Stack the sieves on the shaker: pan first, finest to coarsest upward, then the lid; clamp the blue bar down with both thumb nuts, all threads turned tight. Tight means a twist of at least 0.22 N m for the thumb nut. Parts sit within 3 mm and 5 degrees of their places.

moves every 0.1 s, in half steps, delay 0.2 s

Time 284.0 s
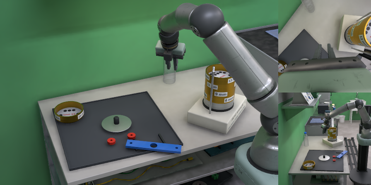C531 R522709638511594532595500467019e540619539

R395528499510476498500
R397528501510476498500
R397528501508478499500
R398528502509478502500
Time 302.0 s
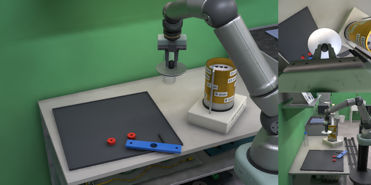C531 R525699629500600509600500497022e552612542

R604470511
R607482505
R606494499
R599500493
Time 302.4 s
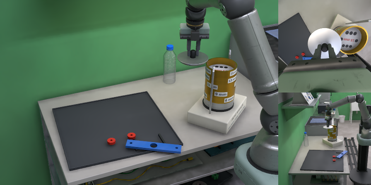C531 R547690632500600509600500497022e563606542

R584502488
R559502490
R535502493
R514500496
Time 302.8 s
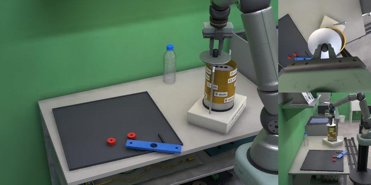C531 R569690631500600509600500497022e574602541

hold
hold
hold
hold
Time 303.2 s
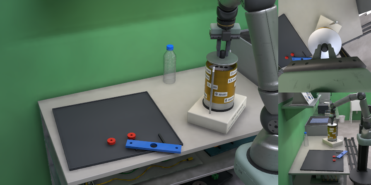C531 R574691630501600509600500497022e576601540

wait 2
R501506498
R501516498
R500520500
R500518500
R500516500
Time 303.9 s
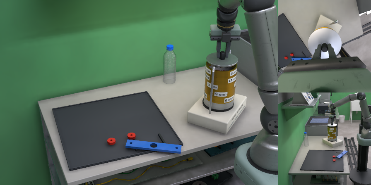C531 R574693630501600509600500497022e575601541

R500514500
R500508500
R500504500
hold
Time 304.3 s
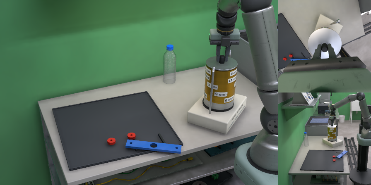C531 R574697630501600509600500497022e573602542

hold
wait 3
R500502500500500500520
hold
hold
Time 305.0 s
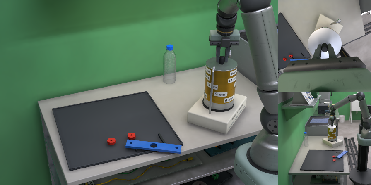C531 R574698630501600509600500497023e573602542

hold
R500490500
R501474498
R497458497
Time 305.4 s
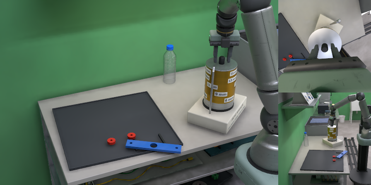C531 R574698630501600509600500497042e573602542

R490450494
R466462481500496500500
R439488463500486500500
R424514456498476499500
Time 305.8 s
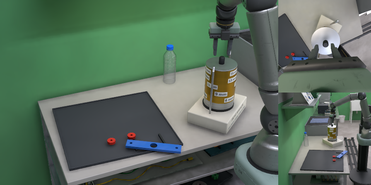C531 R572689629500600509600500497042e577601539

R427528456497470500500
R433538455497464500500
R440540453497462500500
R443542453497462500519
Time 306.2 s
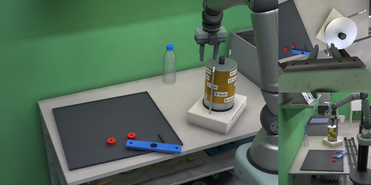C531 R556692620499600508599500516042e578599534

R444544452497462500500
R448544450498462499500
R449546448498462499500
R451546447497462500500
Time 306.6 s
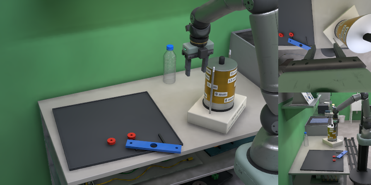C531 R544702609498600505590500544061e576600533

R451546447497462500500
R452546448498462499500
R454548450498464499500
R454550450498464499500
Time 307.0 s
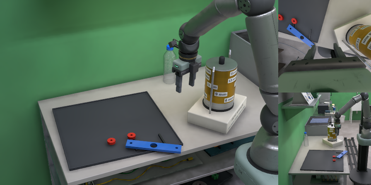C531 R533712598497600503573500568061e572601532

R455550448498462499500
R455550448498462499500
R457552449498462499500
R458554451498462499500e453520496
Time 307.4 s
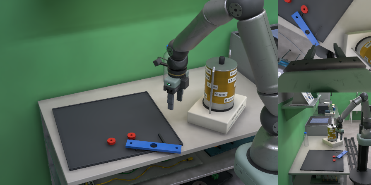C531 R523723586498600502551500586061e565603532

R460554452498462499500
R461558456500466497500
R468566464500474497500
R478560473500482500500
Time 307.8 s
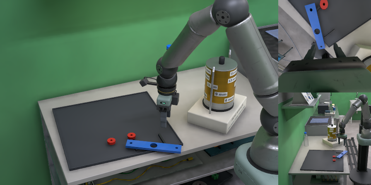C531 R513735576499600500524500597061e555607531

R491542489
R498524499
hold
hold
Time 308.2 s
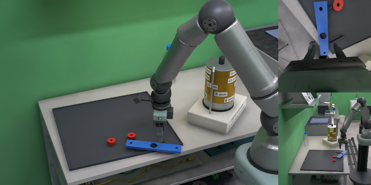C531 R510746571500600501513499599061e546613533

hold
hold
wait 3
R497518497500500503500
R497536495500502506500
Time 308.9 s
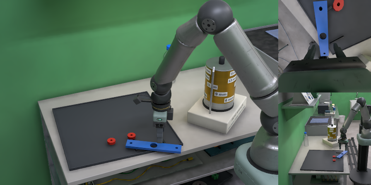C531 R510747571500600500513500599061e545614534

R497542495499502507500
R495540496501502508500
R496534499
R500528497
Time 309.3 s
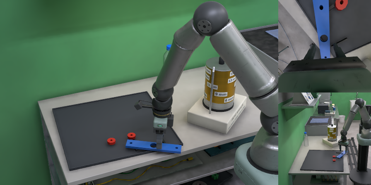C531 R509754570496600500515500599061e543616537

R500516500
R500508500
hold
hold
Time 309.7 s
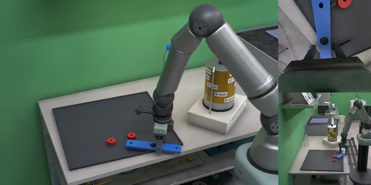C531 R509759570494600501515500599061e540619541

R500500500500502500460
R500500500500502500460
R500500500500500500460
hold
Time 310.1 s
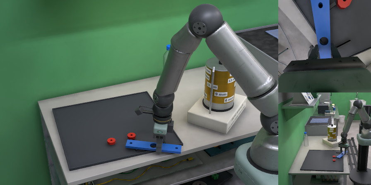C531 R509759570494600501516500599041e540619541

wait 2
R500484500
R502464501
R508438512500496500500
R518418526500492500500
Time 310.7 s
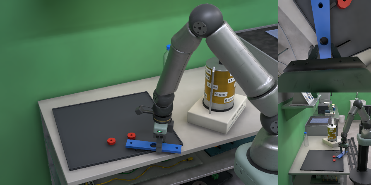C531 R509758570494600501516500599041e541619540

R527412539500484500500
R533414547500476497500
R537418555500470497500
R540420555500468500500
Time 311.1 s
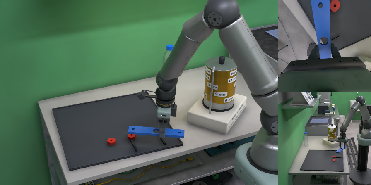C531 R512742575494600501509500600041e552610537

R540420555500468500500
R540420555501468498500
R540422558501468498500
R544424559501468498500
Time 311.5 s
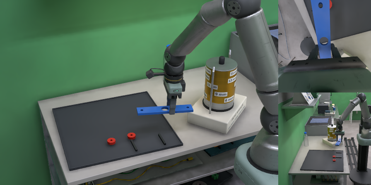C531 R521724587495600499485500599041e566603537

R547426559500468497500
R547428559501468498500
R550430559501468498500
R555432558501468498500
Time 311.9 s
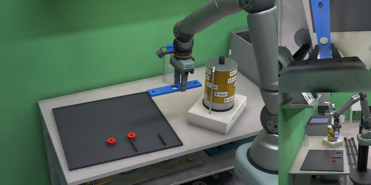C531 R531707600497600499461500592041e575601537

R561440558501468498500
R568446559501468498500
R574458558501468498500
R581470559501468498500
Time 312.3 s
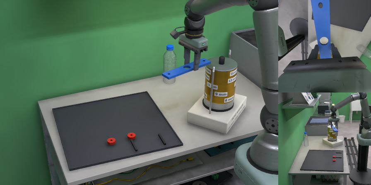C531 R543693613499600499439500579041e581600538

R586486556501468498500
R588502552500470500500
R580514545500478500500
R567518539503486500500
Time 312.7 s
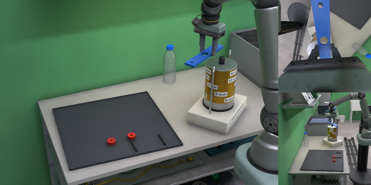C531 R560686625500600500422500562041e583600542

R546514526503492500500
R527508515
R512504508
hold
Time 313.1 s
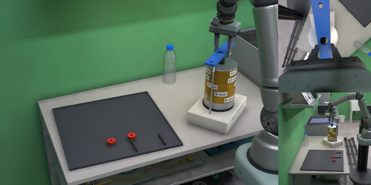C531 R575689634500600500415499552041e584602548

hold
hold
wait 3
R501506498497500500500
R501514498
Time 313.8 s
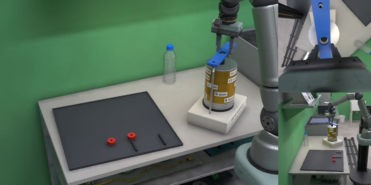C531 R577690635500600501415500552041e584602549

R498518499
R498516499
R500512500
R500508500
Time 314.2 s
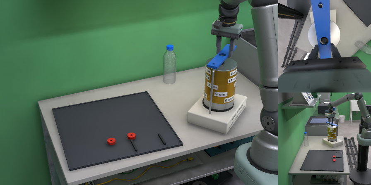C531 R577693635500600499415500552041e583602550

hold
hold
R500500500
hold
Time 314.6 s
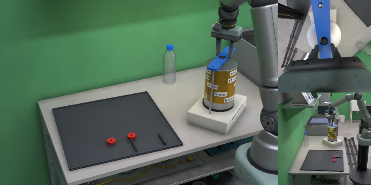C531 R577695635500600500415500552041e583603551

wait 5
R501498498
hold
hold
hold
R498506499499500502500
R498512499499498502500
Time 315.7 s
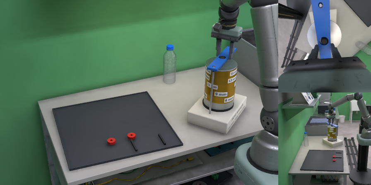C531 R577695634500600499415500552041e583603551

R500516500
R500516500
R500512500499500502500
R500508500
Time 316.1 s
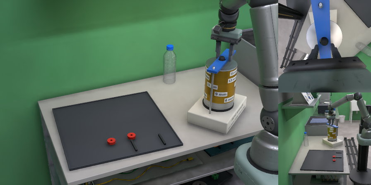C531 R577698634499600499414500551041e582603552

R500504500
R500502500
hold
hold
hold
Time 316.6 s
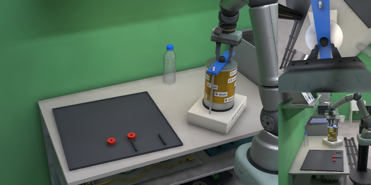C531 R577699634498600498414499551041e582604553

hold
hold
R500502500501500498519
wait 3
R502492501
R502476501
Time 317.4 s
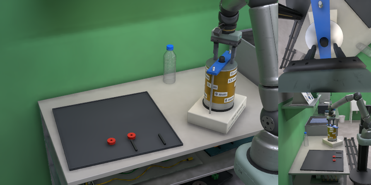C531 R577700634499600499414500551060e582604553

R494458495
R479448479
R455454464
R429474454
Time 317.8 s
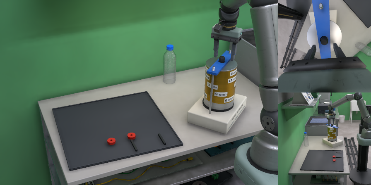C531 R576695634499600499414499551060e583603551

R413498454498502499500
R406514459500504500500
R405528463500504500488
R405534463
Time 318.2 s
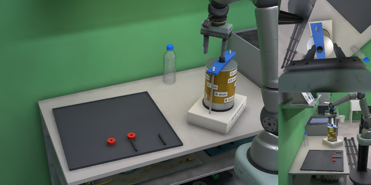C531 R562689625499600499414500552060e584600543

R408536463500502500500
R411538463500504500500
R412540461500504500500
R412542461500504500500
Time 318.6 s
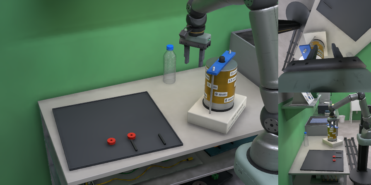C531 R541695617500600499416500554048e578601542

R413544460
R412544461502502501500
R413544460502504501500
R416544459
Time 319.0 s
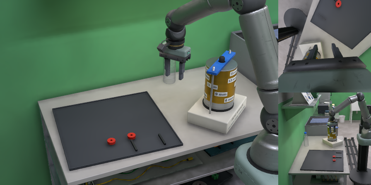C531 R522705608500600499417501556048e568604543

R415546461500504500500e442528497
R416548459e439532495
R415548461500502500500
R416548462502504501500
